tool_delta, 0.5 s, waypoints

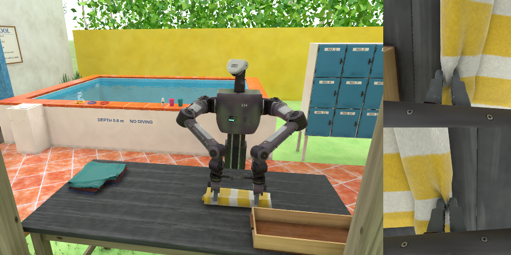R 128 847 1204, 0 100 0, -16 0 -99, 6. L 346 847 1178, 0 100 0, 16 0 99, 12. Base. Camera 898, 0 34 94, 100 1 0

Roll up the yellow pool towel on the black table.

R500473489475500499499 L500525488526500500496 B500500500
